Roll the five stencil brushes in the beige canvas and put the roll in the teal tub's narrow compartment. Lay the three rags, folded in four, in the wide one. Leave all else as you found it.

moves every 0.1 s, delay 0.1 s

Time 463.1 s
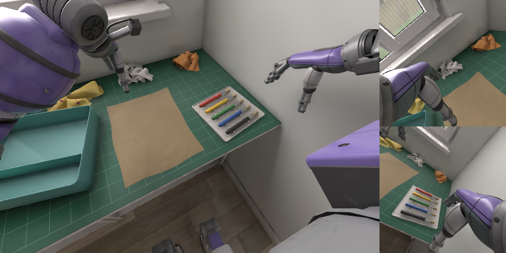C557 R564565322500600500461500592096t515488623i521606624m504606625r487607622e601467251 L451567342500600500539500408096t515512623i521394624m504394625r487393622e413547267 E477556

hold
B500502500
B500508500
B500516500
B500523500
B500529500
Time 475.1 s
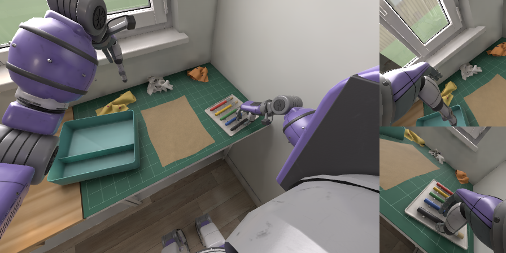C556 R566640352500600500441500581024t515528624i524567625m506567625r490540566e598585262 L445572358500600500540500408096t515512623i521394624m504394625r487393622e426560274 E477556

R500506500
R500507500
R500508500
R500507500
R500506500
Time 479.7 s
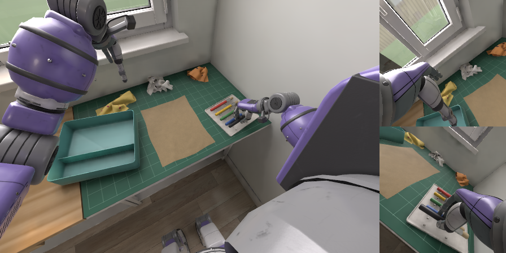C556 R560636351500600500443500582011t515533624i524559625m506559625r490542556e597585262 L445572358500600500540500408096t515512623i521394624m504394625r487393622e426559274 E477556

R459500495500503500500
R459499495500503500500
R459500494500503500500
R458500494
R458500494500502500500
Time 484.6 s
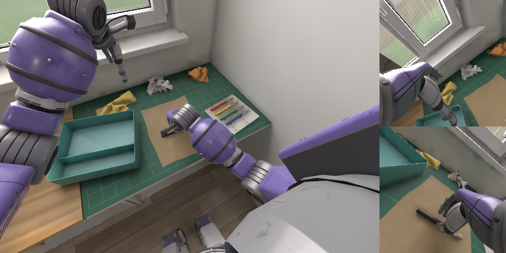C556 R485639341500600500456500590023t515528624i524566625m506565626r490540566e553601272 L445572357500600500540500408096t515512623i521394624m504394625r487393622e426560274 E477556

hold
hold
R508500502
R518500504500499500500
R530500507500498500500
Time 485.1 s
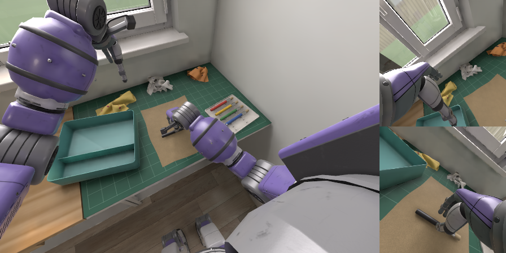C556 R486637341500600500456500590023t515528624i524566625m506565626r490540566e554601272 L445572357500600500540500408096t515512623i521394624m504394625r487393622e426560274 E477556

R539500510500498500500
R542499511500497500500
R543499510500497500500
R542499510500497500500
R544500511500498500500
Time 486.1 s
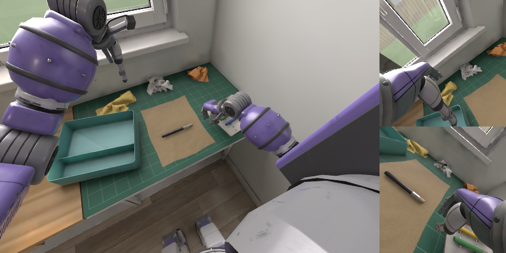C556 R527636351500600500448500585023t515528624i524566625m506565626r490540566e586590273 L445572357500600500540500408096t515512623i521394624m504394625r487393622e426560274 E477556

R543500511
R542500510500498500500
R542500510500497500500
R540500510500497499500
R534503508499497500500
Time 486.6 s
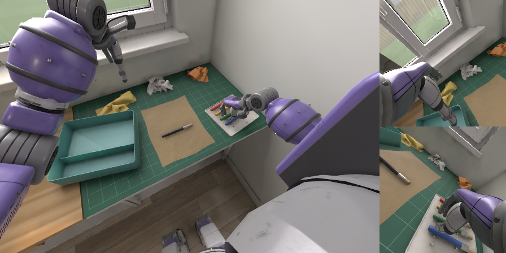C556 R549636357500600500444499583023t515528624i524566625m506565626r490540566e600579273 L445572357500600500540500408096t515512623i521394624m504394625r487393622e426560274 E477556

R525506506500498500500
R516510504
R507512502
R502513500
R500511499
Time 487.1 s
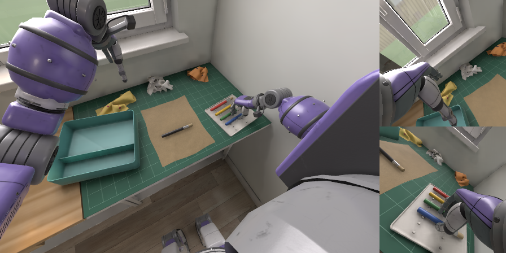C556 R561640360500600500441500581023t515528624i524566625m506565626r490540566e603576274 L445572357500600500540500408096t515512623i521394624m504394625r487393622e426560274 E477556

R500509500
R499506501
R499505500
Rm500501500
hold
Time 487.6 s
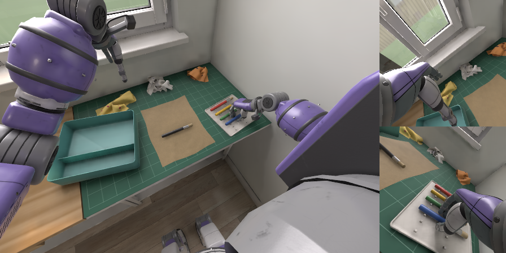C556 R561643360500600501441499581022t515528624i524566625m506565625r490540566e601577274 L445572357500600500540500408096t515512623i521394624m504394625r487393622e426559274 E477556

hold
hold
Rm500503501
Rt500504500i500496500m500498501
Rt500505500i500495500m500496501
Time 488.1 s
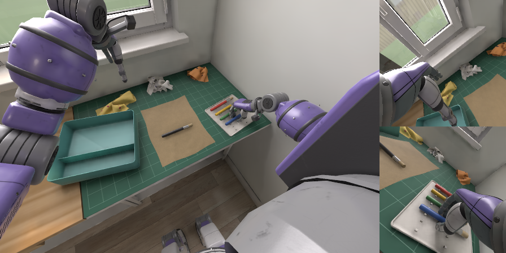C556 R561644360500600501441499581022t515528624i524566625m506564625r490540566e601577274 L445572358500600500540500408096t515512623i521394624m504394625r487393622e426560274 E477556

Rt500505500i500495500m500496500
Rt500505500i500494500m500495500
Rt499500500i500495500m500499500
Rt500502499i499499499
Rt501507498i499498499m500497499r500500499
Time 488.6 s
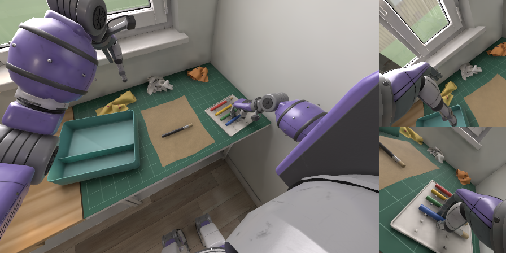C556 R561644360500600501441499581013t515532625i524559626m506560626r490540566e601577274 L445572357500600500540500408096t515512623i521394624m504394625r487393622e426560274 E477556

Rt501512497i499496498m500495498r500500497
Rt501512496i499494498m500495497
Ri499493498m500494497r500500497
Rr500500497
Rt501511497
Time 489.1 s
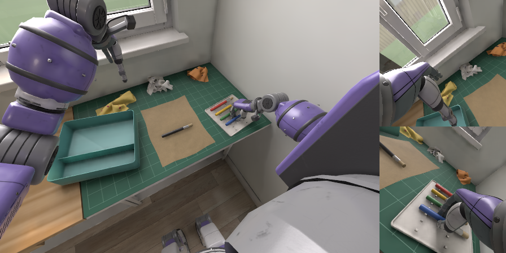C556 R561644360500600500441500581011t515534624i524560625m507560625r490540562e601577274 L445572357500600500540500408096t515512623i521394624m504394625r487393622e426560274 E477556

Rr500501497
hold
hold
R500498500r500501497
R500495500
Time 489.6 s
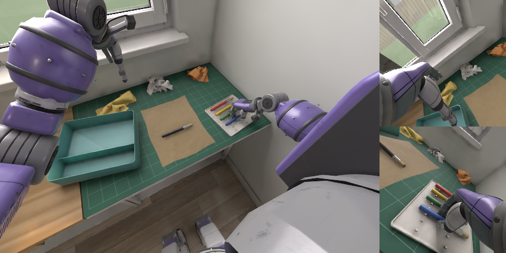C556 R561644360500600500442500581011t515534624i524559626m507560625r490541559e601577274 L445572357500600500540500408096t515512623i521394624m504394625r487393622e426559274 E477556

R500490500
R500487500
R498486500
R493487498
R484489494500501500500
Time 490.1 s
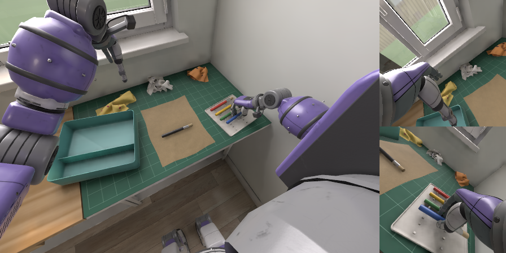C556 R560638360500600500441500581011t515533624i524559625m507559625r490542556e603575274 L445572358500600500540500408096t515512623i521394624m504394625r487393622e426559274 E477556

R475492491500502500500
R467496488500503500500
R462499487500503500500
R459500486500503500500
R459500485
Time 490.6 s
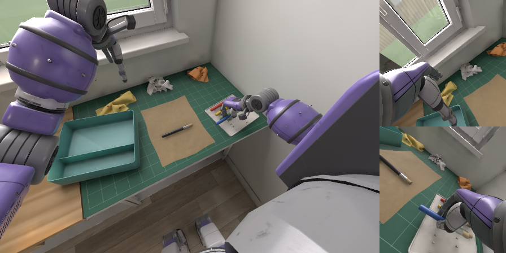C556 R545636354500600500445500584011t515533624i524559625m507559625r490542556e600580272 L445572357500600500540500408096t515512623i521394624m504394625r487393622e426559274 E477556

R459500485500502500500
R459500485500503500500
R458500485500503501500
R460500486500503500500
R459500485500503500500
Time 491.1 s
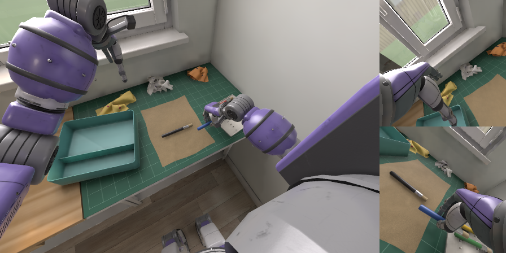C556 R523636346500600500449500586011t515533624i524559625m507559625r490542556e588590270 L445572357500600500540500408096t515512623i521394624m504394625r487393622e426559274 E477556

R460500486
R460500486500502500500
R459500485500503500500
R460500485500503500500
R462501486500502500500
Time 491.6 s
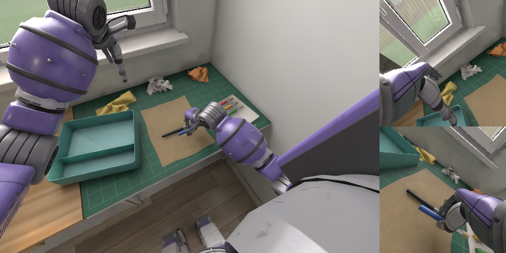C556 R502636339500600500454500589011t515533624i524559625m507559625r490542556e571598269 L445572357500600500540500408096t515512623i521394624m504394625r487393622e426559274 E477556

R467503489500502500500
R474506491500502500500
R484510494
R492512497
R498513499
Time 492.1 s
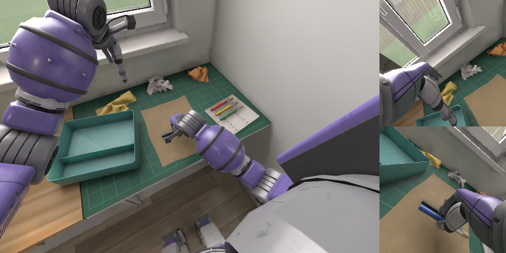C556 R489639334500600500456500590011t515533624i524559625m507559625r490542556e559602267 L445572357500600500540500408096t515512623i521394624m504394625r487393622e426559274 E477556

R500512499
R500510500
R500507500
R500505500
hold
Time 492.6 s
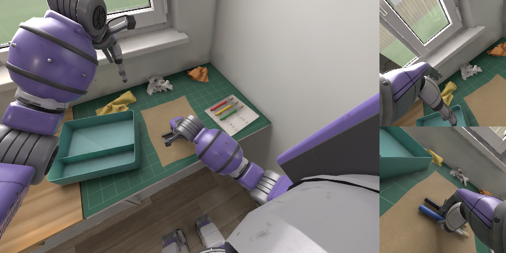C556 R488644334500600500456500590011t515533624i524559625m507559625r490542556e558602265 L445572357500600500540500408096t515512623i521394624m504394625r487393622e426559274 E477556

R500502500
hold
hold
hold
Rt502510497i499495498m499495498r500501500
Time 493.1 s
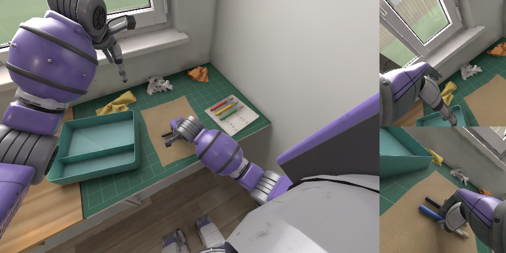C556 R488644334500600501456499590011t515533624i524559625m507559625r490542556e558602265 L445572358500600500540500408096t515512623i521394624m504394625r487393622e426560274 E477556

Rt501504499i500498499m500498499
Rt500499500i500501500m500501500r500499500
Ri500501500r500499500
Rt500499500i500502500m500502500
Rt500498500i500502500m500503500
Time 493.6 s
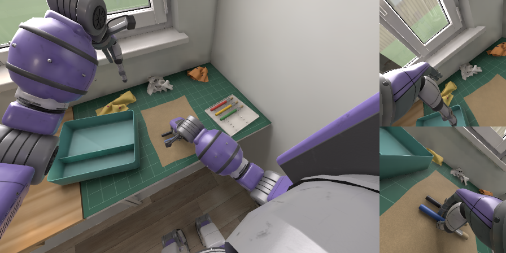C556 R488645334500600500456500590014t515531625i524560625m507560625r490542556e558602265 L445572357500600500540500408096t515512623i521394624m504394625r487393622e426560274 E477556

Rt500496500i500505500m500505500
Rm500506500r500499505
Rr500498506
Rm500501500r500498506
Rr500500505
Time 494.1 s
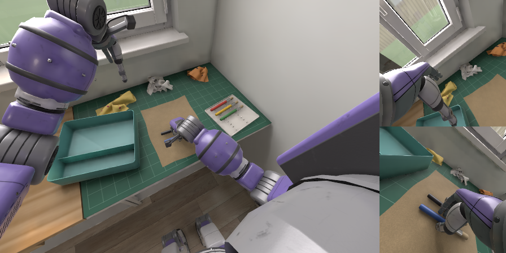C556 R488645334500600500456500590023t515528625i524566625m507566625r490540561e558602265 L445572357500600500540500408096t515512623i521394624m504394625r487393622e426559274 E477556

Rr500500504
hold
hold
R500496500
R500492500
R500487500
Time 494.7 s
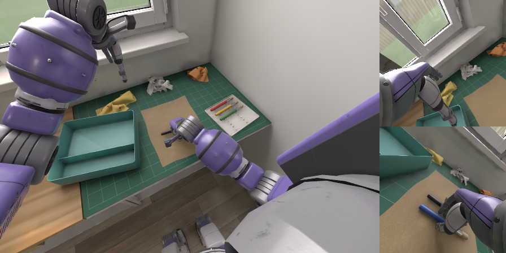C556 R488644334500600500456500590023t515527625i524566625m507566625r490540566e558602265 L445572357500600500540500408096t515512623i521394624m504394625r487393622e426560274 E477556

R500485500
R500485500
R500490500
R500495500
R500498500
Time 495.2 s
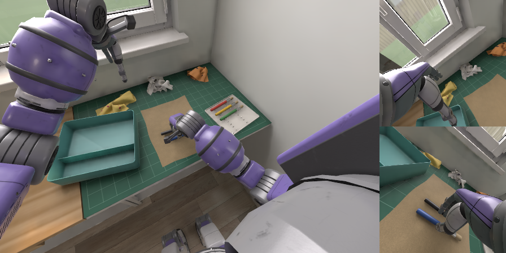C556 R488638334500600500456500590023t515527625i524566625m507566625r490540566e558602266 L445572357500600500540500408096t515512623i521394624m504394625r487393622e426560274 E477556

hold
hold
R507500504
R516500508500499500500
R526499513500498500500
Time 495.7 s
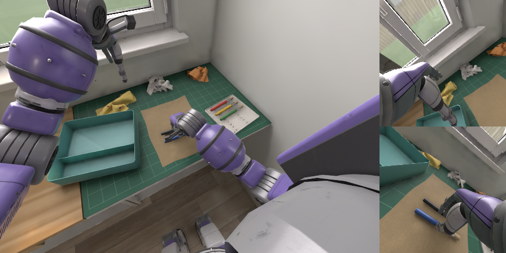C556 R490637335500600500456500590023t515527625i524566625m507566625r490540566e559602267 L445572357500600500540500408096t515512623i521394624m504394625r487393622e426560274 E477556

R534499517500497500500
R537500519499497500500
R538500519499498500500
R538499519500498500500
R537499519500497500500
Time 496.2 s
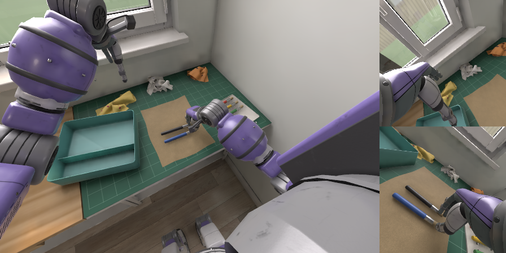C556 R508637344500600500452500588023t515527625i524566625m507566625r490540566e572598270 L445572358500600500540500408096t515512623i521394624m504394625r487393622e426560274 E477556

R538499519500497500500
R539500519500497500500
R537500519500497500500
R538499519500497500500
R538499519500498500500
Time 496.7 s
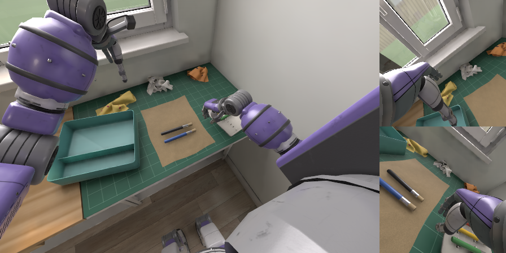C556 R528636354500600500447500585023t515527625i524566625m507566625r490540566e586590274 L445572357500600500540500408096t515512623i521394624m504394625r487393622e426560274 E477556

R538500519500498500500
R537500519500497500500
R537499519500497500500
R534500517500497500500
R530503515
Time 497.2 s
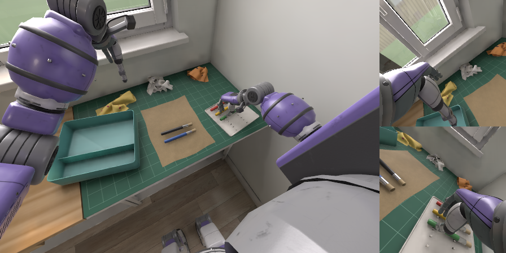C556 R547636363500600500443500582023t515527625i524566625m507566625r490540566e595581279 L445572357500600500540500408096t515512623i521394624m504394625r487393622e426560274 E477556

R521507510500499500500
R513510507
R506512503
R501512501
R499511499
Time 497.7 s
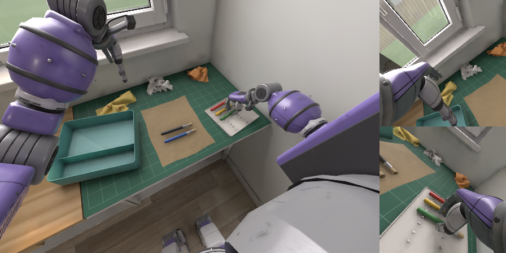C556 R555640368500600500442500581023t515527625i524566625m507566625r490540566e596578281 L445572357500600500540500408096t515512623i521394624m504394625r487393622e426560274 E477556

R500508499
R500506500
R500505500
hold
Rm500501501
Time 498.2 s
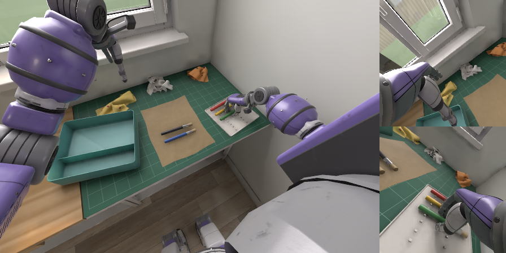C556 R555643368500600500442500581023t515527625i524566625m507565624r490540566e595580281 L445572357500600500540500408096t515512623i521394624m504394625r487393622e426559274 E477556

hold
Rm499501501
Rt500503500i500497500m500498501
Rt500506500i500495500m500496500
Ri500495500m500495500
Rt500505500i500494500m500495500
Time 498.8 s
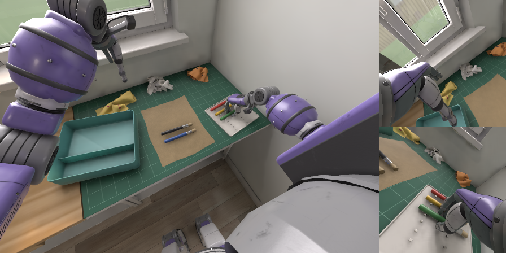C556 R555644368500600500442500581018t515530625i524563626m506563625r490540566e595580281 L445572358500600500540500408096t515512623i521394624m504394625r487393622e426560274 E477556

Ri500494500m500500501
R500501500t500502500i499499500m500499500
Rt500506498i499498499m500497498
Rt501510497i499496498m500495498r500500497
Rt501512496i499494498m499494497
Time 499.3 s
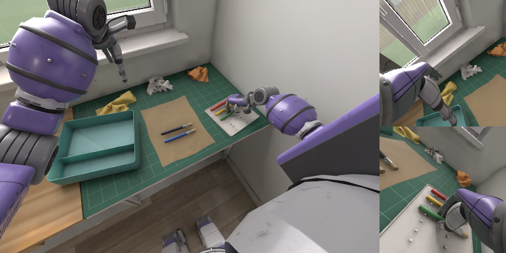C556 R555644367500600500442500581012t515533625i524560626m506560626r490540566e595580281 L445572357500600500540500408096t515512623i521394624m504394625r487393622e426560274 E477556

Ri499494498r500500497
Rt501512497i499493498m499493498r500500497
hold
Rr500500497
hold
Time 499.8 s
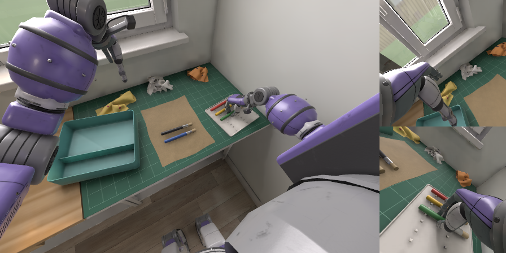C556 R555644367500600500442500581011t515533625i524559626m506559626r490540561e595580281 L445572357500600500540500408096t515512623i521394624m504394625r487393622e426559274 E477556

R500498500t501513496m500494497r500501497
R500495500
R500491500
R500488500r500501499
R497486498
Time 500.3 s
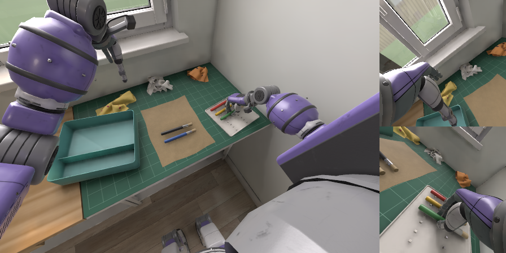C556 R555642367500600500442500581011t515533625i524559626m506559626r490541557e595579281 L445572357500600500540500408096t515512623i521394624m504394625r487393622e426559274 E477556

R493486495
R485489490500501500500r500501499
R477492485500502500500
R469496480500502500500
R465499478500503500500
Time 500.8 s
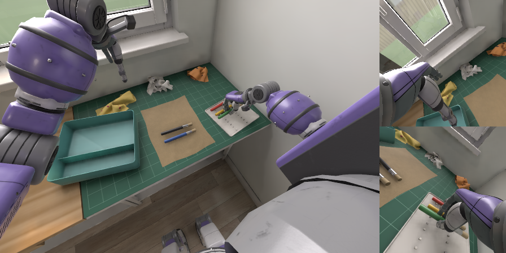C556 R549636363500600500443500582011t515533625i524559626m506559626r490542556e597579279 L445572357500600500540500408096t515512623i521394624m504394625r487393622e426560274 E477556

R463501476500503500500
R462500475500503500500
R463500476500503500500
R463500476
R463500475500502500500
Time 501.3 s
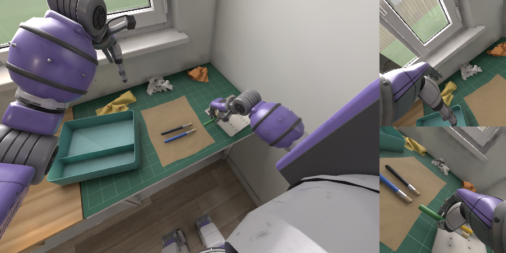C556 R530636351500600500448500585011t515533625i524559626m506559626r490543556e591587273 L445572357500600500540500408096t515512623i521394624m504394625r487393622e426559274 E477556

R463500476500503500500
R463500476500503500500
R463500476500503500500
R463500476500503500500
R463500477500503500500
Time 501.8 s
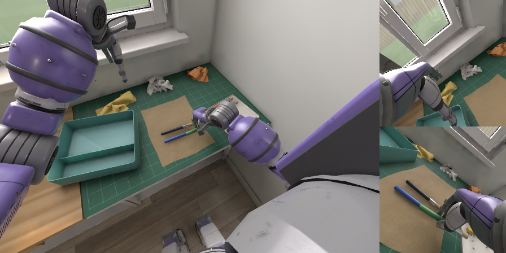C556 R511636338500600500452500588011t515533625i524559626m506559626r490543556e578596267 L445572357500600500540500408096t515512623i521394624m504394625r487393622e426559274 E477556

R464501477500502500500
R467503478500502500500
R476506484
R484510489499501500500
R493513495
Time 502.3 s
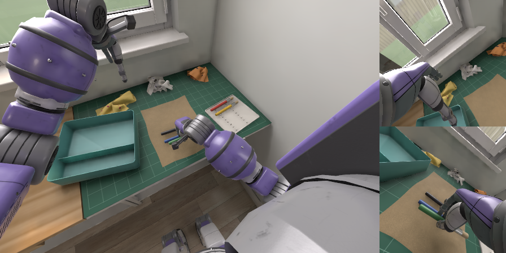C556 R494637327500600500456500590011t515533625i524559626m506559626r490543556e565602261 L445572357500600500540500408096t515512623i521394624m504394625r487393622e426559274 E477556

R497514498
R500512500
R500509500
R500507501
R499505502
